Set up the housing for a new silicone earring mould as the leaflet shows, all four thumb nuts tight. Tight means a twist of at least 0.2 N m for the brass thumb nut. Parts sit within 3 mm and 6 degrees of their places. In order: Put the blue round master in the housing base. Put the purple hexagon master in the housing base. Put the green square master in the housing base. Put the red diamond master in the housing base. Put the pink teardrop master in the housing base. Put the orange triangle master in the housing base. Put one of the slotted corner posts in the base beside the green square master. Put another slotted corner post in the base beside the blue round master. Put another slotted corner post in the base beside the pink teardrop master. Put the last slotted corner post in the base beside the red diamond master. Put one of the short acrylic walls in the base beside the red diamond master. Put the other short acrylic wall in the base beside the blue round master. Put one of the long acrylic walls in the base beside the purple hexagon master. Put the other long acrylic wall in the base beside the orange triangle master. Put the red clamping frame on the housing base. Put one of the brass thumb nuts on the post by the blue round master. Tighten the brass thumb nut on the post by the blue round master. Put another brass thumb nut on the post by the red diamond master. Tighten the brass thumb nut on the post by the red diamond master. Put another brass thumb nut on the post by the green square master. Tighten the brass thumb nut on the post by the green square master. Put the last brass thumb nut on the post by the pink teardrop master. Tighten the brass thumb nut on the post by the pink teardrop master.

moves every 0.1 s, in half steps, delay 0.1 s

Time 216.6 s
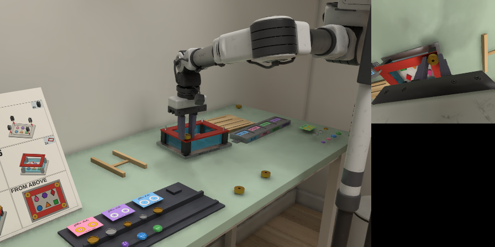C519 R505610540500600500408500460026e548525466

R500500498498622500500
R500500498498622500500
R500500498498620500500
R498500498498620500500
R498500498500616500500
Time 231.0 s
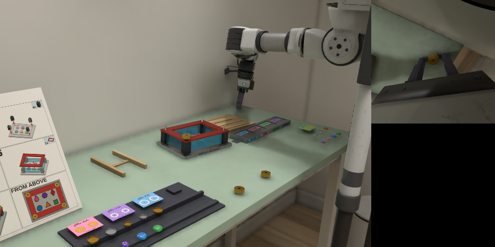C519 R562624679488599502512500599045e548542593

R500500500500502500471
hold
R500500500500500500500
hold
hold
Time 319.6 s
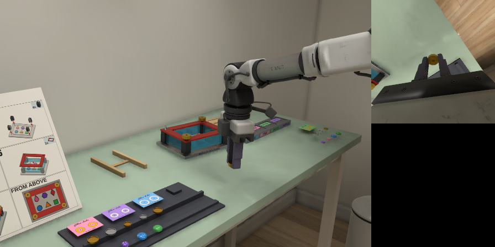C519 R535608491500600500534500406025e592521428

R435490598500450500500
R437492600500450502500e422516577
R437492600500450502500e429518581
R437492598500450502500e434510588
R435492598500450502500
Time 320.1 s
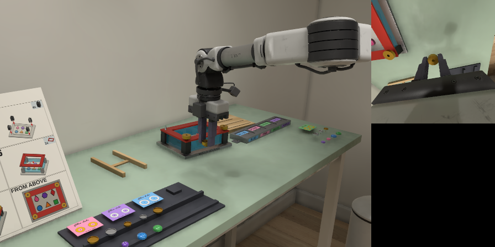C519 R518604517501600500572500430025e570524448

R435492598500450502500
R437492598502450502500
R437492598502450502500
R435490598500450502500
R436490594500452502500
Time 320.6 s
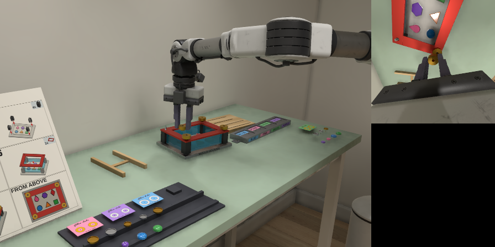C519 R501603543500600500595500469025e556526475

R443496585500456502500
R460510557500470502500
R479522529500484502500
R491520509
R496514502
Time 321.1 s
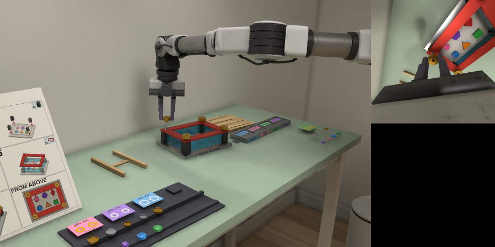C519 R488604561500600500600500502025e552531499

hold
hold
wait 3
R500500498
R500504498
R502506498
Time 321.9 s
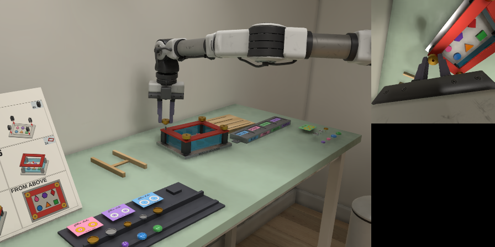C519 R488606561500600500600500502025e552531499

R502508498
R500508500
R500508500
R500506500
R500506500
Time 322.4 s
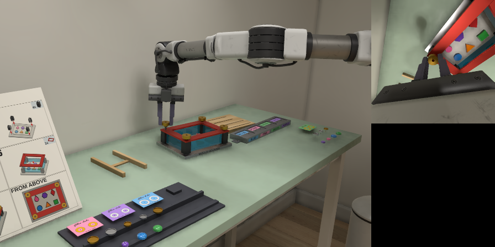C519 R488608561500600500600500502025e552532499

R500506500
R500508500
hold
R500504498
hold
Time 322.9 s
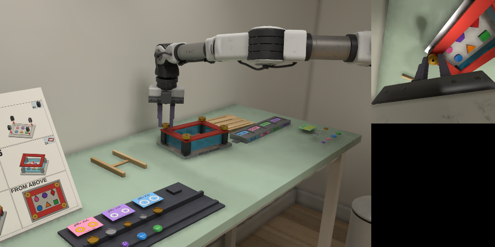C519 R488609561500600500600500502025e552533499

R500502500
hold
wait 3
R500504500500548500504
R500506500498598500500
R500508500498620500500
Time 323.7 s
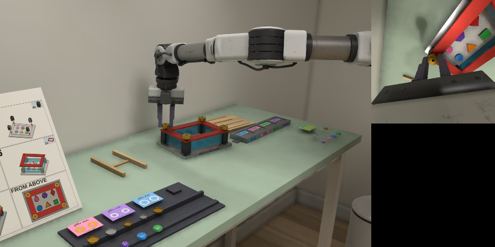C519 R488609561500600500598500479025e552534500

R500508500498622500500
R500508500498622500500
R500508500498624500500
R500508500498624500500
R500506500498622500500
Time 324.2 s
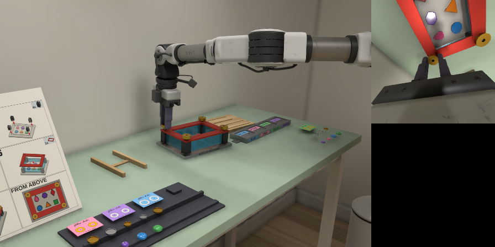C519 R488609561500600500525500403025e552535499

R500506500498622500500
R500506500498624500500
R500506500498624500500
R500506500498622500500
R500506500498622500500
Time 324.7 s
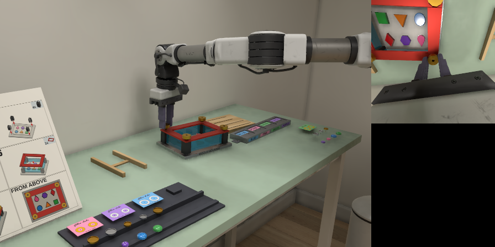C519 R488609561500600500432500426025e552536499

R500506500498624500500
R500506500498624500500
R500506500498622500500
R500506500498622500500
R500506500498624500500
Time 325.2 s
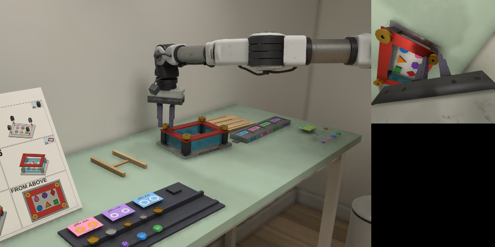C519 R488610561500600500407500538025e552537499

R500506500498624500500
R500506500498622502500
R500506500498622502500
R500506500498624500500
R500506500498624500500
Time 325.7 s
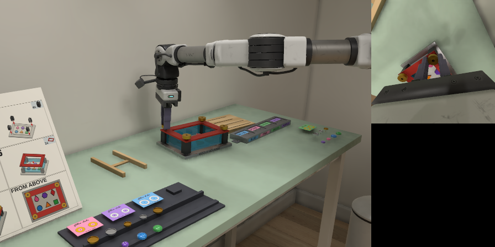C519 R488610561500600501493499600025e552537499

R500506500498606500510
R500506500498524500508
R500506500500436500500
R500506500500390500500
R500502500500380500500
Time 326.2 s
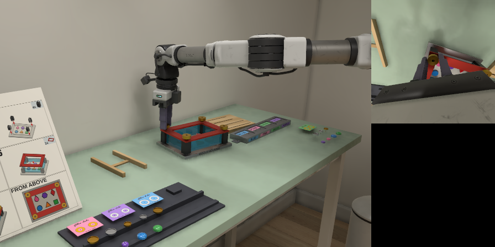C519 R488610561500600501525500597035e552537499

R500498500500380500500
R500498500502380500500
R500500500502380500500
R500500500502380500500
R500500502502378500500
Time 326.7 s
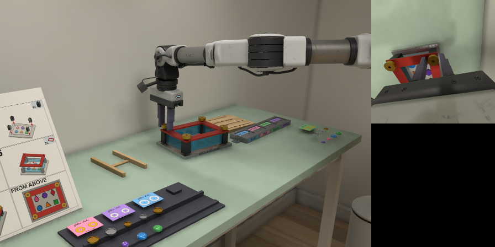C519 R488610561500600500425500566033e552537499

R500500500502378500500
R500500500502380500500
R500500500502380500500
R500500500502380500500e500506498
R500500500502380500500
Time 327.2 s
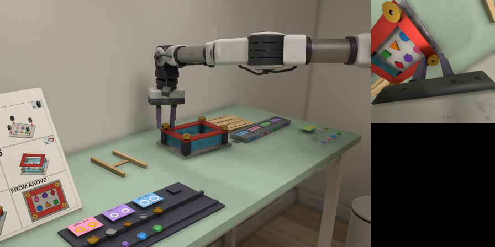C519 R488610561500600500407500463033e552536499

R500502500500380498500
R500500500502380500500
R500500500502380500500
R500500498500378500500
R500500500500378500500
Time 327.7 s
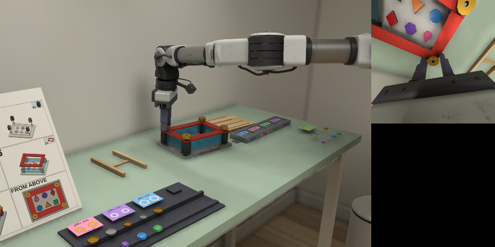C519 R488610561500600501491501400033e552536499

R500500502502380500500
R500500500502380500500
R500500498502380500500
R500500500502380500500
R500500500502380498500
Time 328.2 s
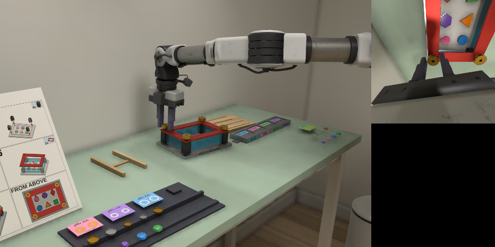C519 R488610561500600500585500447033e552535499

R500500500502380498500
R500500500500394500486
R500500500500476500500
R500500500500566500500
R500500500498612500500
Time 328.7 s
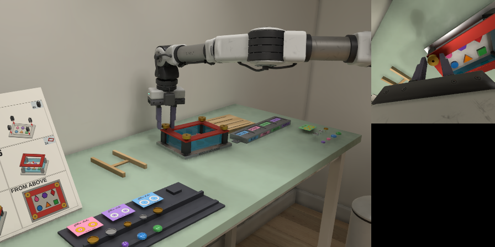C519 R488610561500600500597500526033e552534500

R500500500498620500500
R500500500498620500500
R500500500500620500492
R500500500500620500500
R500500500498620502500
